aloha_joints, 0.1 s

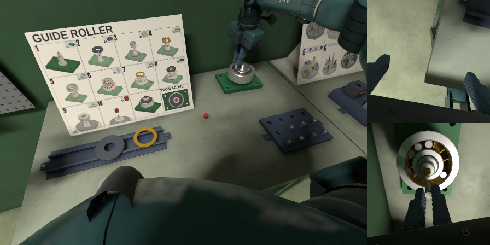R joints 99 40 -110 52 -76 83 -92, 594 -385 109, 0 0 -100, -98 -20 0, 11. L joints 107 91 -99 133 -85 96 -138, 300 353 146, 0 0 -100, 0 -100 0, 110. Torso joints 395. Base. Head -17 52. Camera 101 -22 466, 59 -18 -78, -29 -96 0
[1.859, 1.584, -1.725, 2.319, -1.480, 1.671, -2.401, 1.00, 1.719, 0.706, -1.918, 0.908, -1.327, 1.444, -1.608, 0.10, 0.395, 0.000, 0.000, 0.000, -0.299, 0.901]

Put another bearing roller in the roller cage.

[1.859, 1.584, -1.725, 2.319, -1.480, 1.671, -2.401, 1.00, 1.710, 0.701, -1.917, 0.899, -1.328, 1.438, -1.613, 0.07, 0.395, 0.000, 0.000, 0.000, -0.298, 0.901]
